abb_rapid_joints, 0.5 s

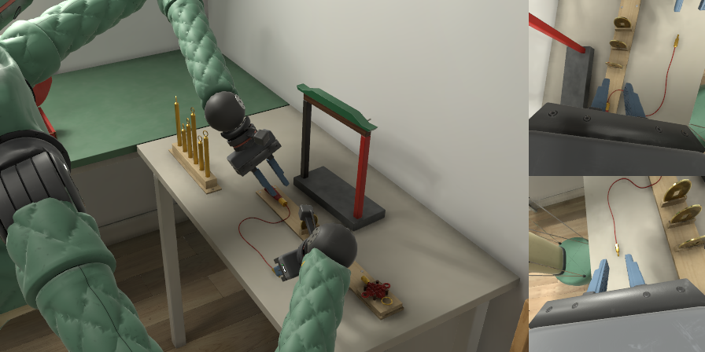R joints 13 67 -21 131 -80 70 -50, 525 -266 55, -3 68 -73, 100 5 0, 30. L joints 106 30 -114 131 -127 51 23, 606 -79 120, 40 -43 -81, -90 -3 -43, 26. Torso joints 607. Camera 4 -1129 938, 40 74 -55, 88 -47 0
T_ROB_R: MoveAbsJ [12.9,67.0,-21.1,130.6,-80.2,69.8,-50.3], vmax, fine, tool0;
T_ROB_R: g_MoveTo 30.1;
T_ROB_L: MoveAbsJ [105.6,29.5,-114.3,130.5,-127.2,50.5,23.1], vmax, fine, tool0;
T_ROB_L: g_MoveTo 26.4;
Set_torso [606.7];

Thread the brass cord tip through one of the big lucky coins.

T_ROB_R: MoveAbsJ [13.2,63.5,-24.6,130.5,-85.3,69.0,-48.5], vmax, fine, tool0;
T_ROB_R: g_MoveTo 24.1;
